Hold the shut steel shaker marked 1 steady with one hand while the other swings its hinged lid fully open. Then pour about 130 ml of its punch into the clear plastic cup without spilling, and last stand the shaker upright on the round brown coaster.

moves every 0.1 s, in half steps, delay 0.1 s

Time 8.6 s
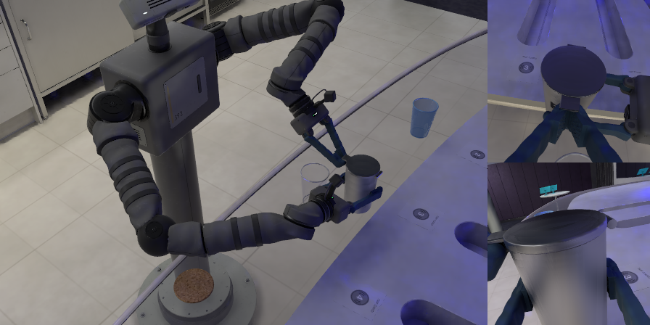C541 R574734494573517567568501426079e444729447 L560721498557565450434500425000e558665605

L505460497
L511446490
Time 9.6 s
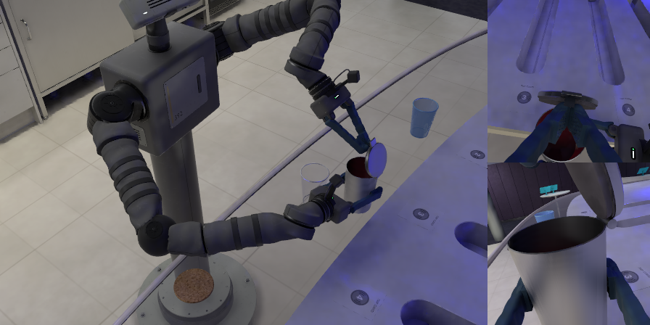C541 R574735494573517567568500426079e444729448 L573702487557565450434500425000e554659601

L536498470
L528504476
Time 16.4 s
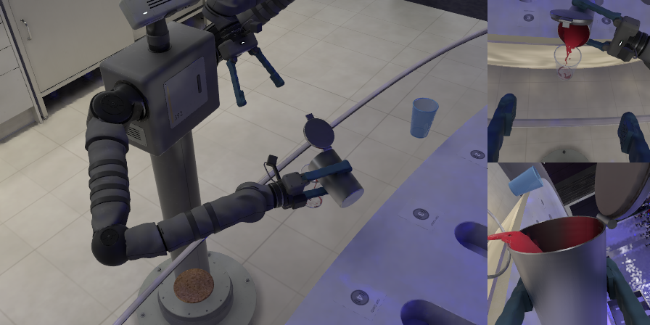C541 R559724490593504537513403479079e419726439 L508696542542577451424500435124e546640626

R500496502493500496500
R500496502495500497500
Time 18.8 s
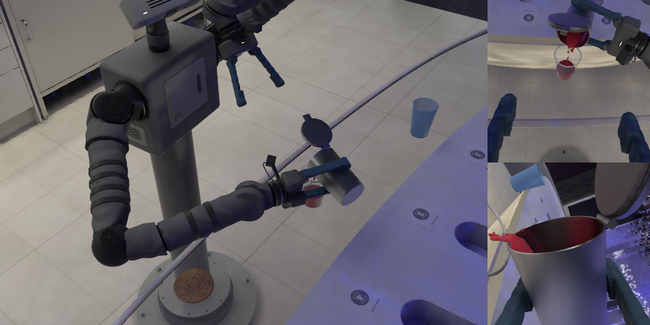C541 R559723490593503537509401486079e419727439 L508696542542577451424500435124e546640626

hold
hold
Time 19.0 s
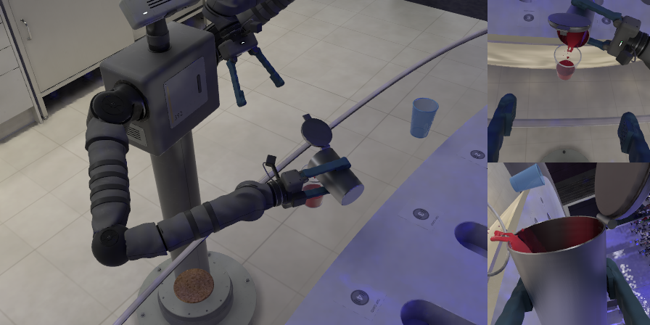C541 R559723490593503537509401486079e419727439 L508696542542577451424500435124e546640626

hold
R498496501497500497500
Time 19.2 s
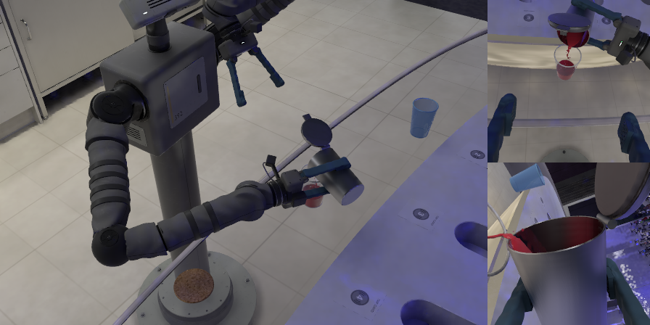C541 R559723490593503537509401486079e419727439 L508696542542577451424500435124e546640626

R498494501495500495500
R497492503493500494500
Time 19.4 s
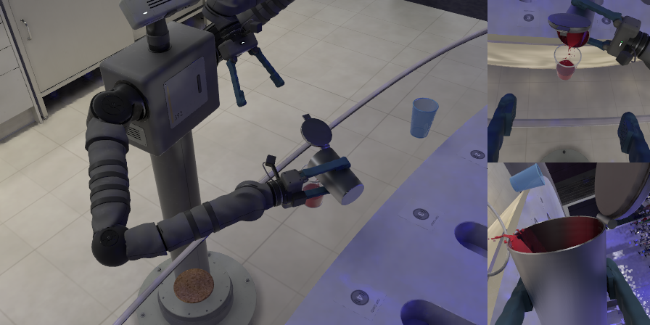C541 R558723490593503537508401487079e419727439 L508696542542577451424500435124e546640626

R499492504493500494500
R499492504493500496500
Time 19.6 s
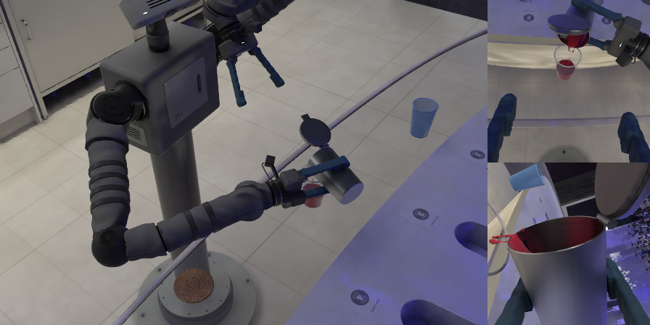C541 R558722490593502537506401489079e419728439 L508696542542577451424500435124e546640626

R500494502493500496500
R498494501493500496500
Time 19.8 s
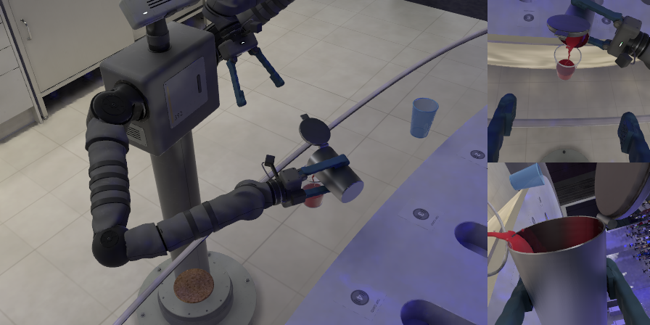C541 R558721491593502537505400492079e419728439 L508696542542577451424500435124e546640626

R498494501495500497500
R500498502
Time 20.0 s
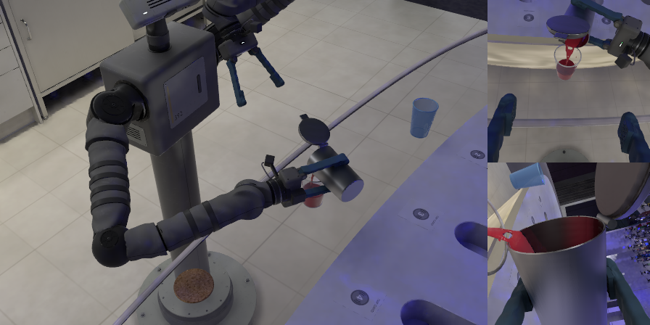C541 R558721491593501537504400494079e419728439 L508696542542577451424500435124e546640626

R500502500504500501500
R502506499511500507500
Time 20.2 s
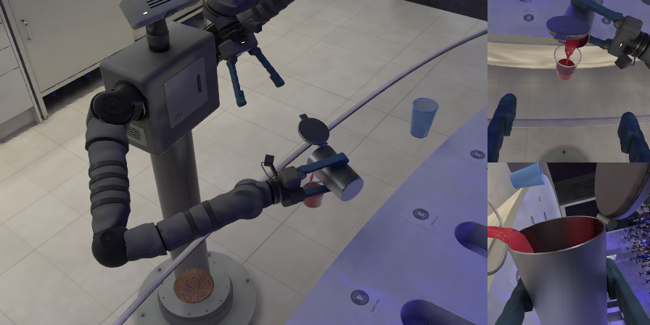C541 R558721491593501537504400493079e419728439 L508696542542577451424500435124e546640626

R503510495516500510500
R503512495521500513500
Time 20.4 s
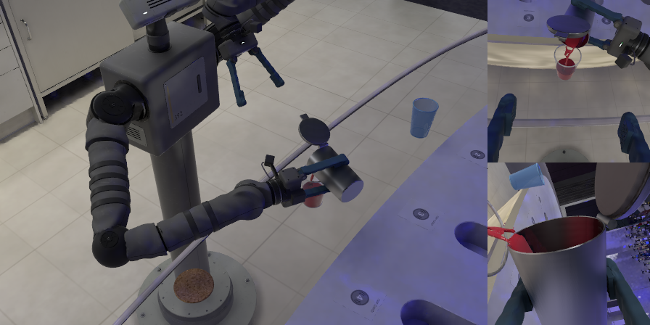C541 R558722491593502537507401489079e419728439 L508696542542577451424500435124e546640626

R504516493527500517500
R504518491532500520500
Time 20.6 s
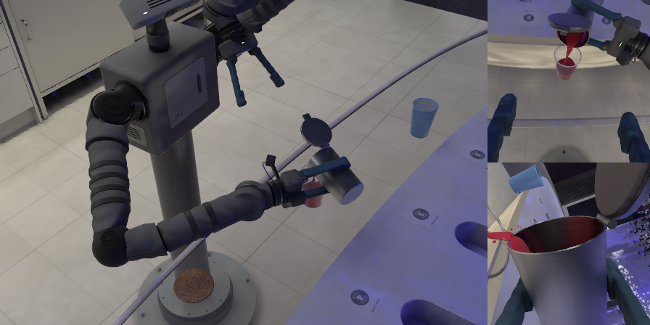C541 R559723490593503537511403480079e419727439 L508696542542577451424500435124e546640626

R503518486534500521500
R498518483536500521500
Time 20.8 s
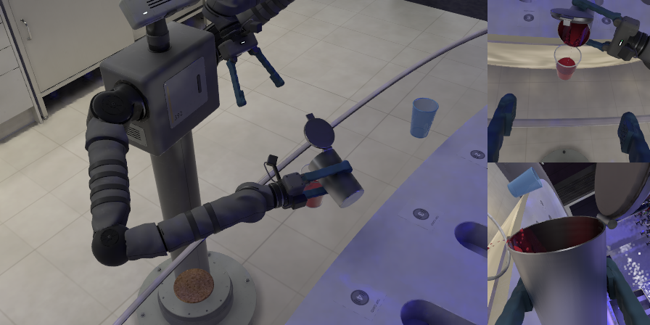C541 R559725489593505538518406470079e419725438 L508696542542577451424500435124e546640626

R490514481536502521500
R481510477536502523500
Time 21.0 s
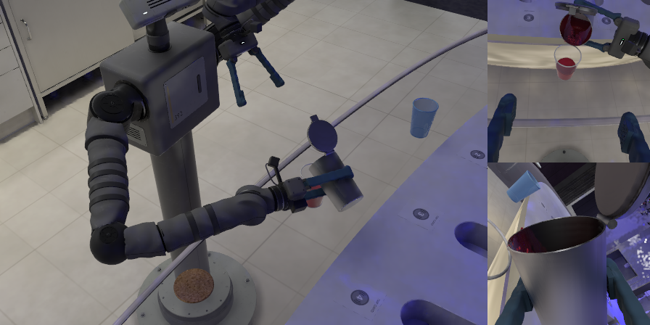C541 R558726487592507538523412459079e418722437 L508696542542577451424500435124e546640626

R469508474536502523500e468462486
R458500469536502521500e453482491
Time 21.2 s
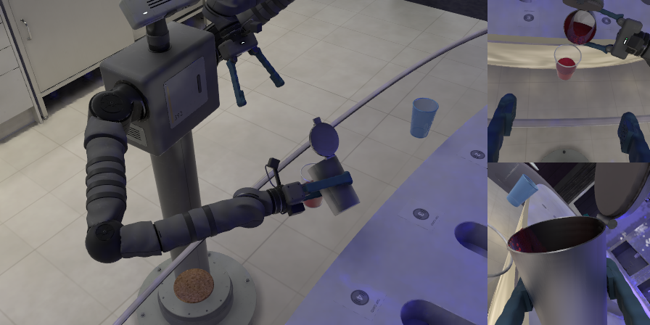C541 R556727485592509538529419449079e416718436 L508696542542577451424500435124e546640626

R446500468536502521500e441506496
R440496467536502521500
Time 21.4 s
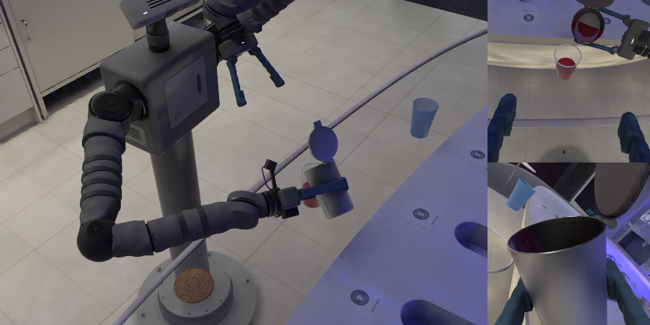C541 R551728482592511538534428440079e411719436 L508696542542577451424500435124e546640626

R436494466538502522500
R434494467538502520500
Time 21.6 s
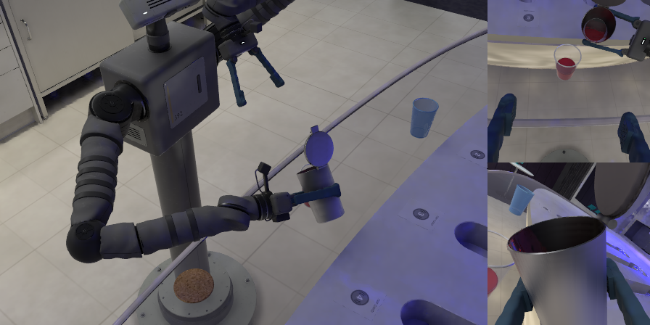C541 R545727479591513539538438431079e404719436 L508696542542577451424500435124e546640626

R430496465537504519500
R423498461535504519500
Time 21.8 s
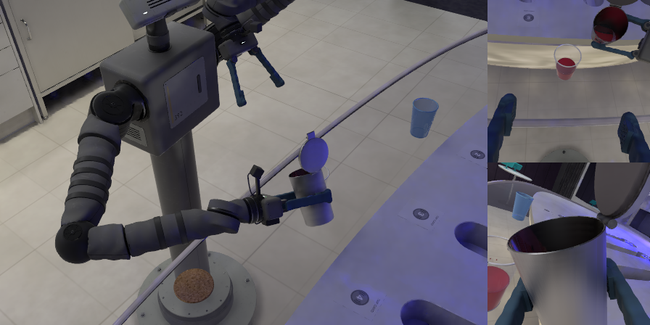C541 R539727476591513539540449424079e397720436 L508696542541577451424500435124e546640626

R416498455533504518500
R407500451533504516500
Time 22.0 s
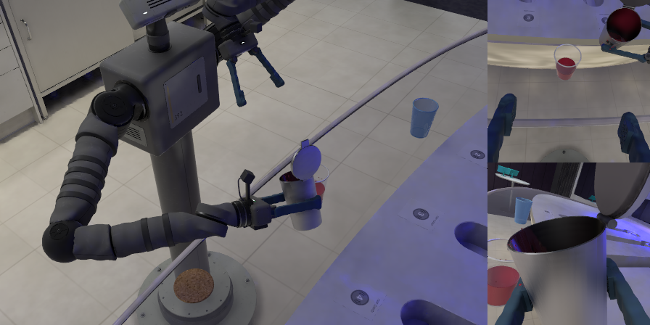C541 R531727472591515539542460418079e389719437 L508696542541577451424500435124e546641626

R402502445531504516500
R395504442529504515500
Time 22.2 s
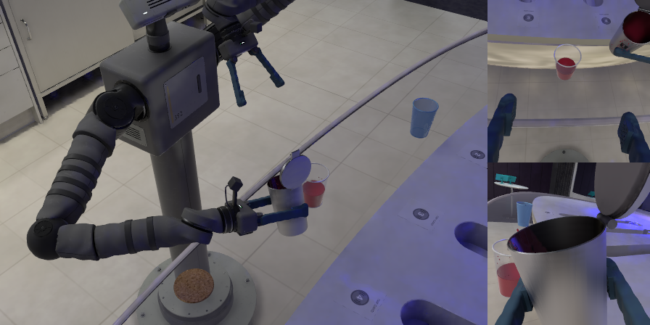C541 R522727467591515539542471414079e380717439 L508696542541577451424500435124e546641626

R391504439528506513500
R389504440526506512500
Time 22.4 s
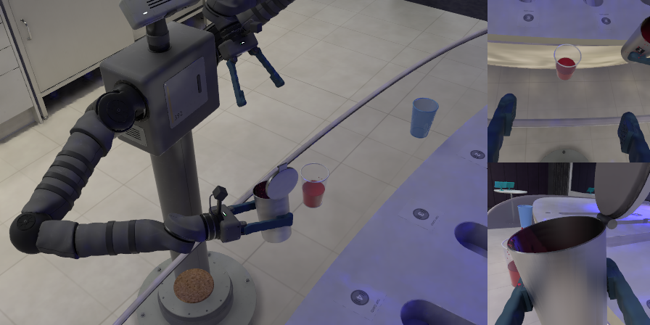C541 R512727461591515539542481411079e370713442 L508696542541577451424500435124e546641626

R390506443524504512500
R393506441520504511500e437368530
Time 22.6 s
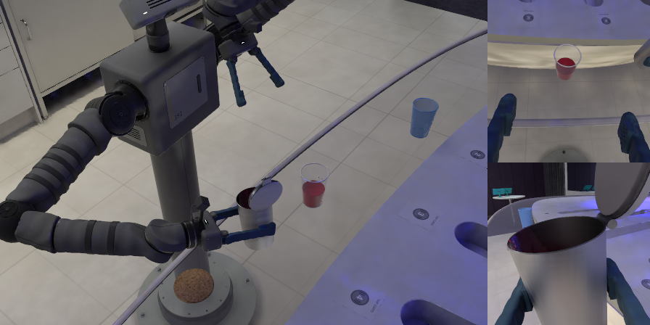C541 R502728456591516539541490409079e362703444 L508696542541577451424500435124e546641626

R391508439517506508500
R390508436511506505500
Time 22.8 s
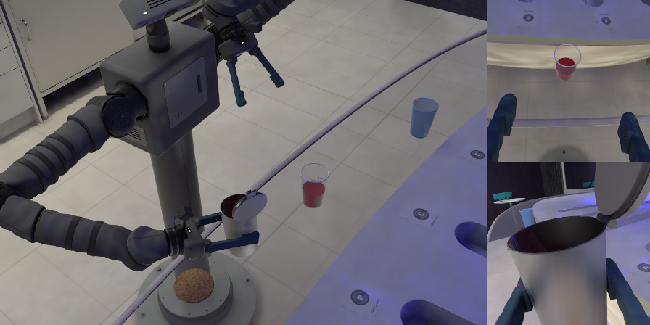C541 R493729451591516538539496408079e357691447 L508696542541577451424500435124e546641626

R392512437506506501500
R403518443502506500500
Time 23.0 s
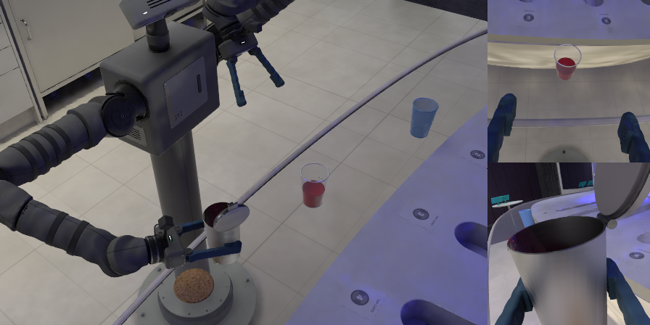C541 R483730446592516537537499407079e354682451 L508696542542577451424500435124e546640626

R415526451
R435528464
